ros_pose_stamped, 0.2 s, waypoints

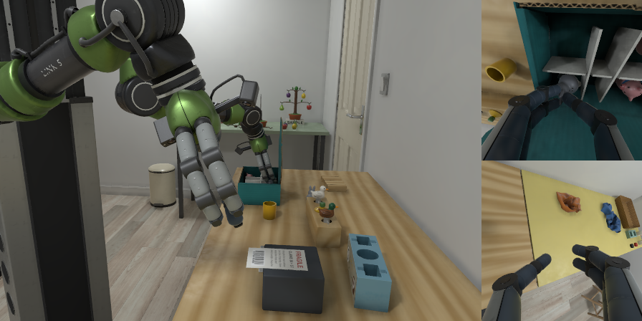R 630 -51 284, 64 -15 -75, 43 -75 51, 32, tips 0 -25 146, 12 24 146, -12 24 147. L 184 596 90, 33 10 -94, -56 82 -11, 1, tips 0 9 145, 12 -10 147, -12 -8 146. Base. Camera 871 -294 423, -66 71 -24, 73 68 1
right_pose: {position: {x: 0.6296, y: -0.0507, z: 0.2843}, orientation: {x: 0.885, y: 0.304, z: 0.299, w: 0.186}}
right_gripper: {position: 0.0316}
right_thumb: {thumb_x: 0.0000, thumb_y: -0.0247, thumb_z: 0.1455}
right_index: {index_x: 0.0115, index_y: 0.0241, index_z: 0.1464}
right_middle: {middle_x: -0.0115, middle_y: 0.0239, middle_z: 0.1468}
left_pose: {position: {x: 0.1843, y: 0.5959, z: 0.0899}, orientation: {x: -0.301, y: 0.937, z: -0.002, w: 0.176}}
left_gripper: {position: 0.0008}
left_thumb: {thumb_x: 0.0000, thumb_y: 0.0090, thumb_z: 0.1455}
left_index: {index_x: 0.0115, index_y: -0.0096, index_z: 0.1469}
left_middle: {middle_x: -0.0115, middle_y: -0.0081, middle_z: 0.1465}
base: {forward: 0.0000, left: 0.0000, turn_left: 0.000}

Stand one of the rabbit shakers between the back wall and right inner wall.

right_pose: {position: {x: 0.6295, y: -0.0511, z: 0.2842}, orientation: {x: 0.885, y: 0.304, z: 0.299, w: 0.186}}
right_gripper: {position: 0.0315}
right_thumb: {thumb_x: 0.0000, thumb_y: -0.0242, thumb_z: 0.1455}
right_index: {index_x: 0.0115, index_y: 0.0242, index_z: 0.1467}
right_middle: {middle_x: -0.0115, middle_y: 0.0234, middle_z: 0.1467}
left_pose: {position: {x: 0.1852, y: 0.5968, z: 0.0701}, orientation: {x: -0.301, y: 0.937, z: -0.002, w: 0.176}}
left_gripper: {position: 0.0000}
left_thumb: {thumb_x: 0.0000, thumb_y: 0.0055, thumb_z: 0.1440}
left_index: {index_x: 0.0115, index_y: -0.0061, index_z: 0.1454}
left_middle: {middle_x: -0.0115, middle_y: -0.0036, middle_z: 0.1445}
